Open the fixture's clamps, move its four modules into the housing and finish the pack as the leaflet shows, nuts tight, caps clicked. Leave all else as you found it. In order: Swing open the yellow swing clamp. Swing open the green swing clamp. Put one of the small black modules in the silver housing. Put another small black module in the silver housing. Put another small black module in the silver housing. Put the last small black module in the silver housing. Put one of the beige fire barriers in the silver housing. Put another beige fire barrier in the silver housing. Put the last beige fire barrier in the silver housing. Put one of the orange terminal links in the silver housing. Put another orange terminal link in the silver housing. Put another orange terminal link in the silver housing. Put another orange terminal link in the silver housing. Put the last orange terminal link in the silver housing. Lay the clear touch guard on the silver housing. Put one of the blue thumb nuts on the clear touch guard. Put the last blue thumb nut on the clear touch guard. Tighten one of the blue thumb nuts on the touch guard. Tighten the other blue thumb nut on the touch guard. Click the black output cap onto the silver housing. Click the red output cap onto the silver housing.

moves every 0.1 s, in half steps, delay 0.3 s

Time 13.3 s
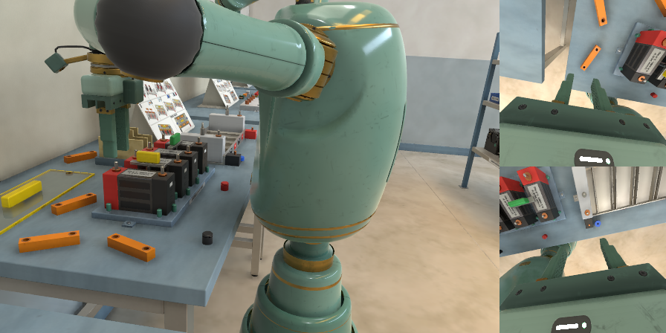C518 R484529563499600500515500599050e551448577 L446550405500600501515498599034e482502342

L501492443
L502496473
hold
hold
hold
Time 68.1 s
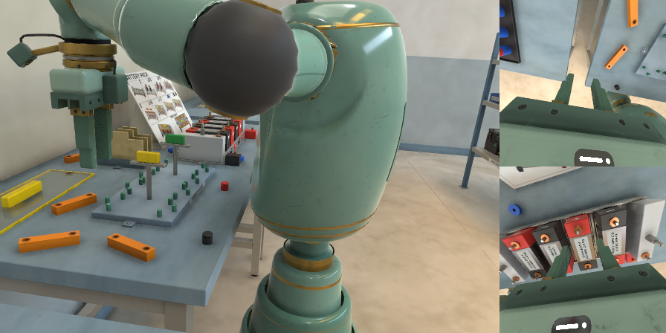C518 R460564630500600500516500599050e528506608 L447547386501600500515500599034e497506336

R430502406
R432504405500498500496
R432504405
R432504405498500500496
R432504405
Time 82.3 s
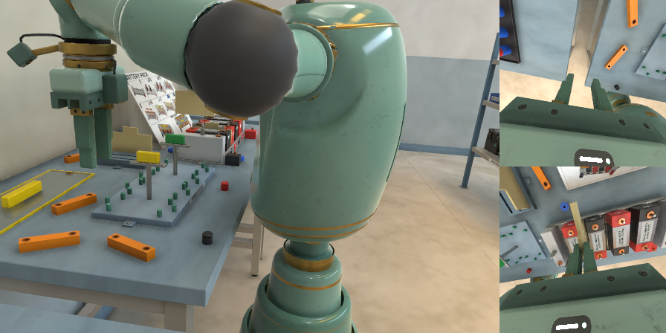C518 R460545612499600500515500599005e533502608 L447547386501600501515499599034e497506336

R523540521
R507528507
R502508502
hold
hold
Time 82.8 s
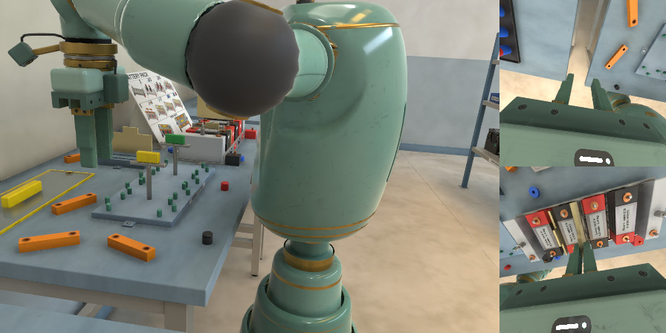C518 R471553622499600500515500599005e542509609 L447547386501600500515499599034e497506336

R502520498
R502540498
R502550500
R502550500
R502548500
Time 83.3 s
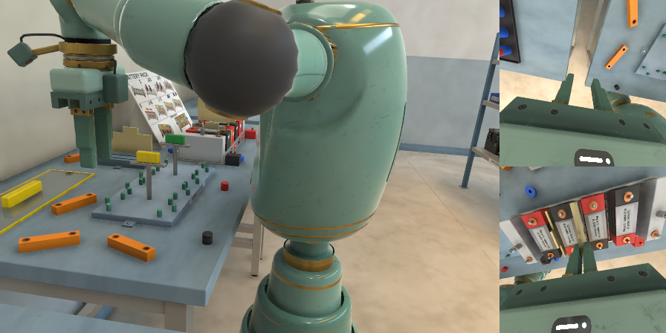C518 R472558622500600500516500599005e543509608 L447547386501600500515499599034e497506336

R502542500
R502534500
R502528500
R500524500
R500522498
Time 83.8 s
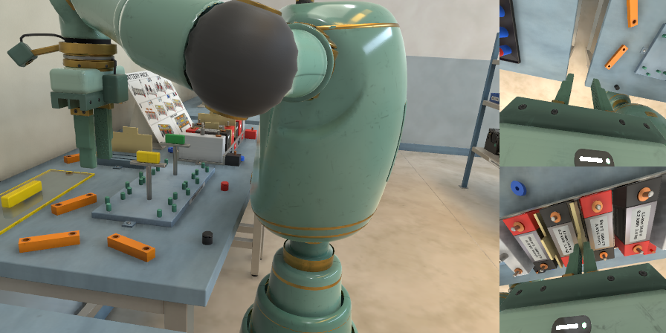C518 R472571622499600500516500599005e543510608 L447547386501600500515499599034e497506336

R502518500
R502512500
hold
hold
R500498500
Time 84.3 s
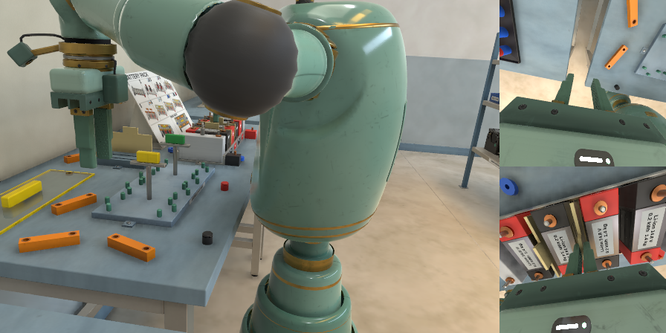C518 R472577622499600500515500599005e543511609 L447547386501600500515499599034e497506336

hold
R502500500500500500515
hold
hold
hold
R500496500
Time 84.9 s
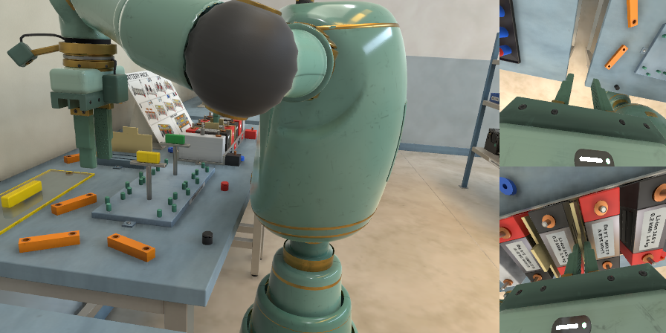C518 R472577622499600500516500599020e543511608 L447547386501600500515499599034e497506336

R500478500
R497460496
R481450485
R461450470
R438470451
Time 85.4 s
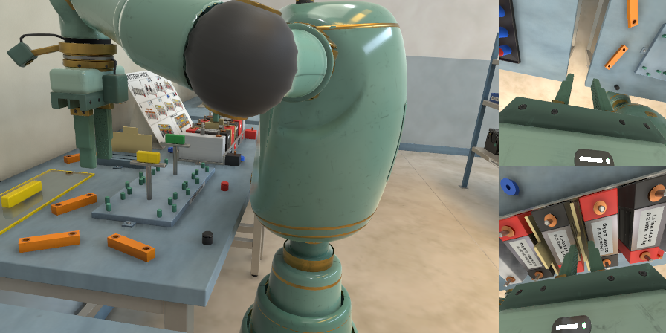C518 R472572622499600500515500599020e543511608 L447547386501600500515499599034e497506336

R419490436
R414500430e412464494
R414502430e409464486
R414500431e407472478
R414502431e406478470
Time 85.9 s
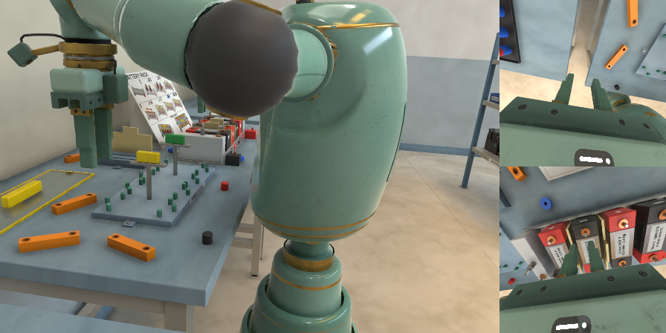C518 R454566608500600500515500599020e526503608 L447547386501600500515500599034e497506336

R412502431
R412502429
R412502429
R412502431
R414502432
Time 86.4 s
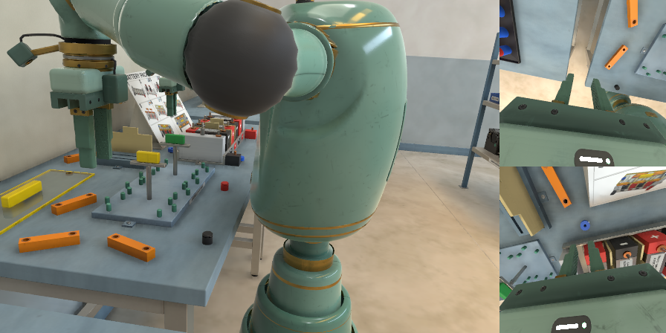C518 R430566588500600500516500599020e500497599 L447547386501600500515500599034e497506336

R419500436
R435500449
R454500465
R477500483
hold
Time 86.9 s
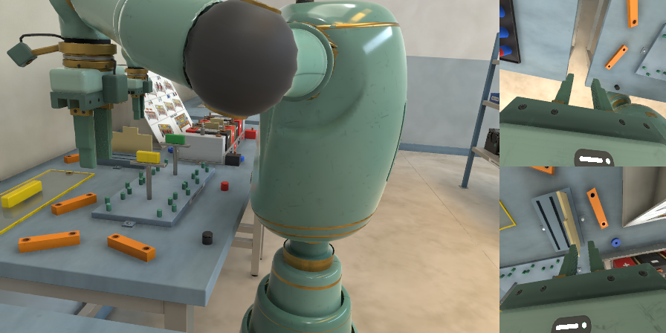C518 R408567570500600500516500599020e478499582 L447547386501600500515500599034e497506336

hold
R500498500
R500502500
R500514500
R500526502
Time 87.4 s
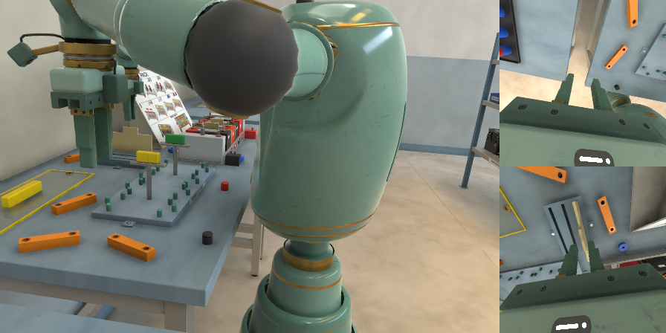C518 R405567568500600500515500599020e476500579 L447547386501600500515499599034e497506336

R500530502
R500530500e493510495
R500528500
R500522500
R502514500500500500500
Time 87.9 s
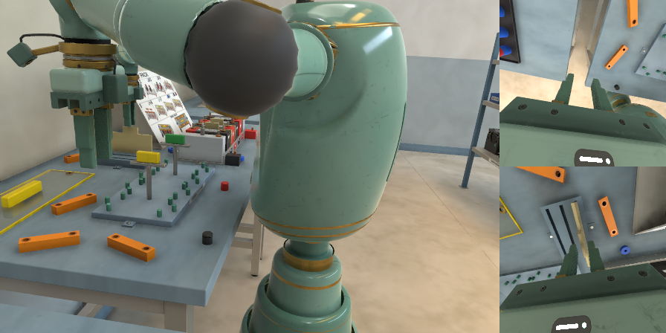C518 R405574568500600500516500599020e475503578 L447547386501600500515499599034e497506336

R502508502
hold
R500500500
R500498500500500500480
hold
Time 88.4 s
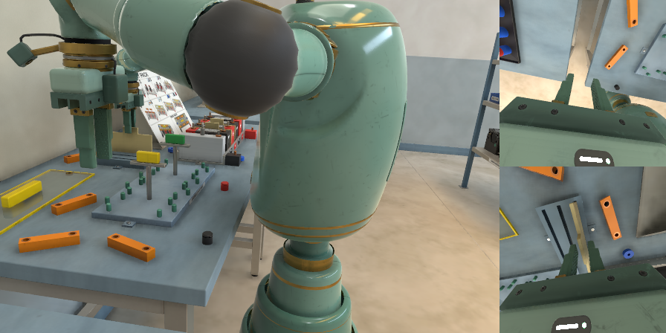C518 R405577568500600500515500599020e474505578 L447547386501600500515499599034e497506336

hold
hold
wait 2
R502478500
R502454498
R500434498
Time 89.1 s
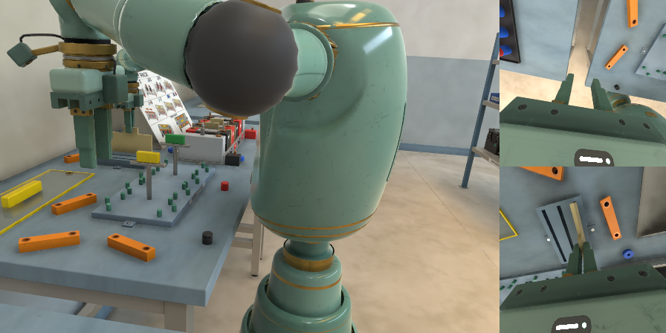C518 R405577568500600500515500599005e474505578 L447547386501600500515499599034e497506336

R502420500
R505402503
R512394512e514446502 Le498500500
R534412537e534452525
R558442562e554470550
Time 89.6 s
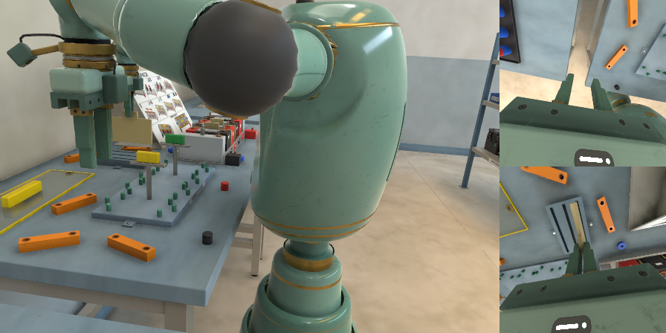C518 R405559568500600500515500599005e477496579 L447547386501600500515499599034e497506336

R575472577500500498500e570486562
R580490583
R582498584
R582500584
R582500584
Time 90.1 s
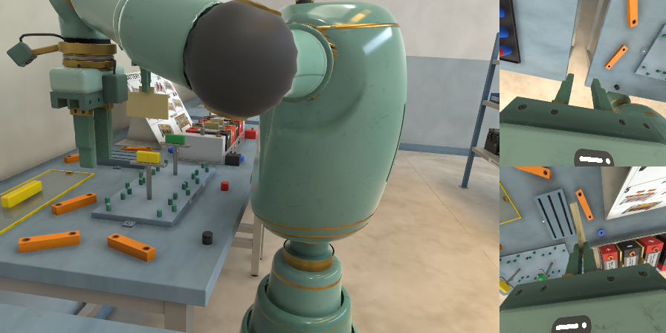C518 R420545585500600500515500599005e493488592 L447547386501600500515499599034e497506336

R582500584
R584500584
R582500584500500500500
R582502584
R582500584
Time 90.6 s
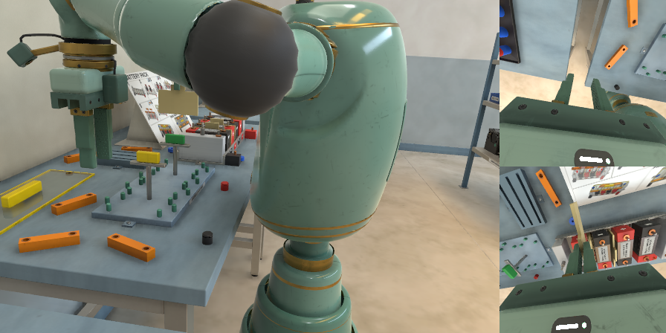C518 R443545608500600500515500599005e515494604 L447547386501600501515499599034e497506336

R582500584
R582502582
R578508581
R570516572
R546532545
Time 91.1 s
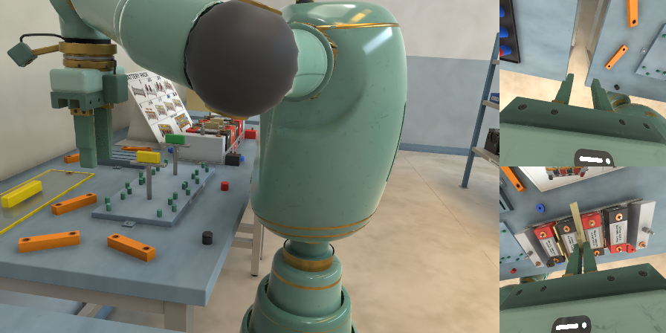C518 R465545631499600500515500599005e533502608 L447547386501600501515499599034e497506336

R521540519
R507526505
R502508502
hold
hold
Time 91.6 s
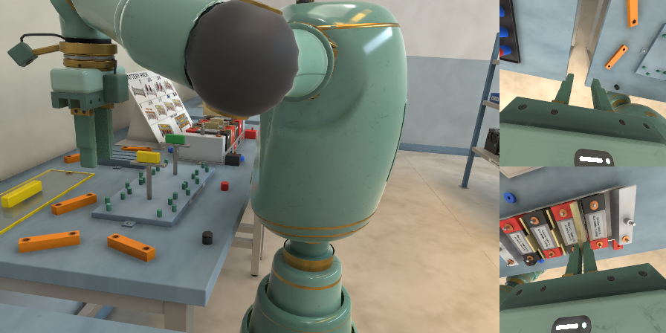C518 R475553642500600500515500599005e539507609 L447547386501600500515499599034e497506336

hold
hold
R500498498
hold
R500498498
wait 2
R502518500
R500538500
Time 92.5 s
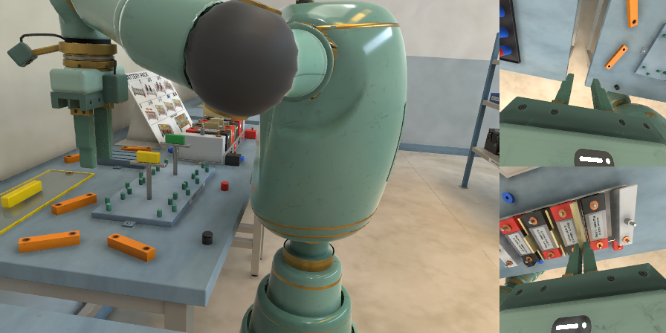C518 R474553642500600500515500599005e539507609 L447547386501600500515499599034e497506336

R500548502
R502550500
R502548500
R502542500
R502534500
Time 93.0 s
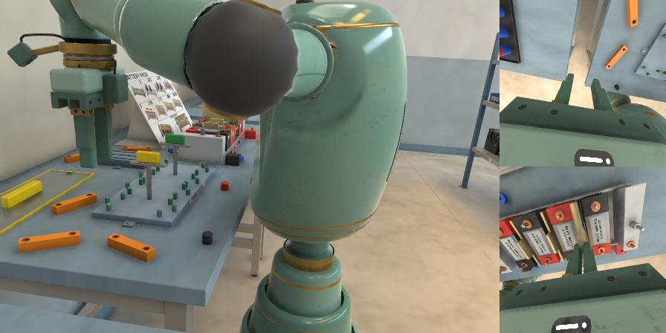C518 R474564642500600500515500599005e539508609 L447547386501600500515499599034e497506336

R502528500
R502524500
R502522500
R502518500
R500512500
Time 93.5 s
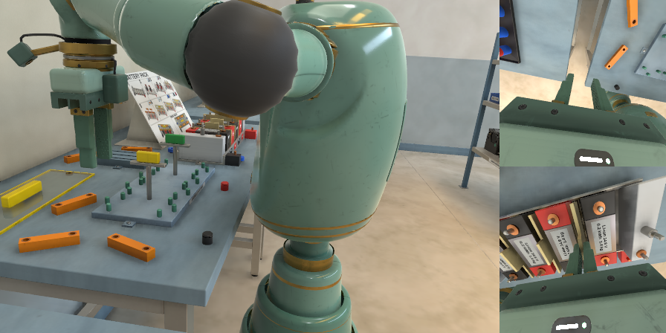C518 R474574642500600500515500599005e539509609 L447547386501600500515499599034e497506336

hold
hold
hold
R502498500500500500515
hold
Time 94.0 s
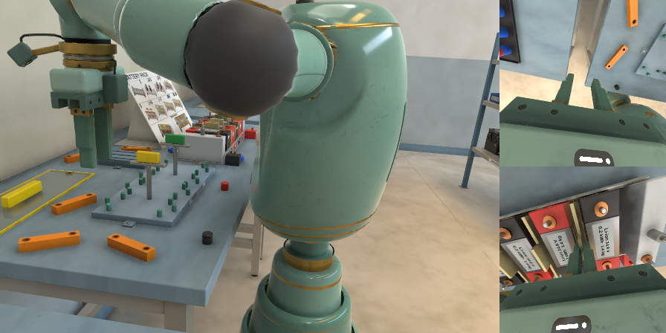C518 R474577642500600500515500599005e538509609 L447547386501600500515499599034e497506336

R500500500
hold
R500488500 L501508506500504500500
R500468498 L501524520500508500500
R500452488 L499544535500510500503
R502442471 L500562549500514502500
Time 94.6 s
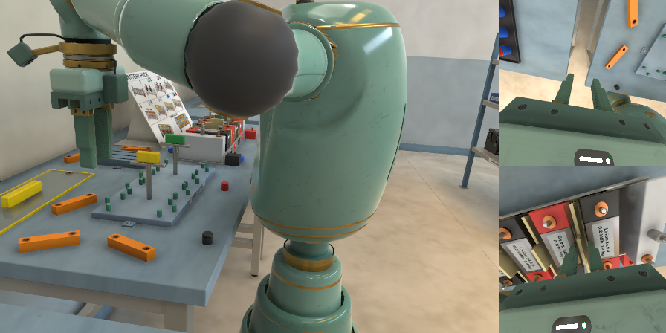C518 R474577642500600500515500599020e538509609 L447547386501600500516499599034e497506336

R501442445 L499574559500518502500
R501454417 L499578561500520502500
R500466399 L500580563500522502500
R502470394 L500580565500522502500
R502472394 L500578563502520502503
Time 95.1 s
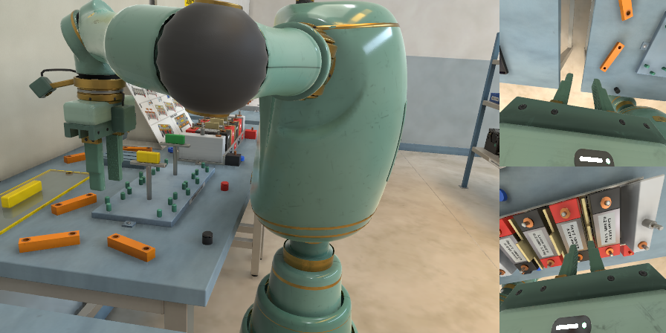C518 R475563633499600501515500599020e544510608 L447563398501600500528500596037e486507340

R501472392 L499574561502518502500e441522540
R503472390 L502562550500516502500
R503470392 L502546538500512502500
R504472394 L501528522502506500500
R502472394 L499512508
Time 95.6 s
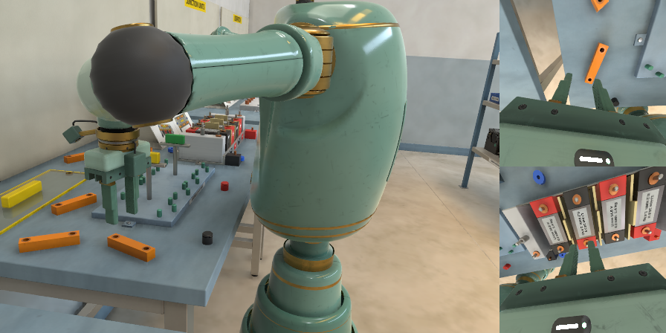C518 R475555604499600501515499599020e547510608 L447584415500600499546500589040e469513350

R502476409
R501482431 L500498500500502502500
R501488457
R501496482 L502498500500500500500
R501500496
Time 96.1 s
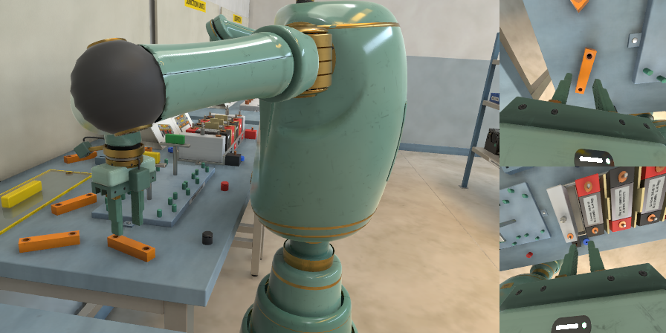C518 R476547578499600501515499599020e539506609 L447589419500600500550500587040e467515352

hold
L500500500
L502508502
L505524503
L505534503
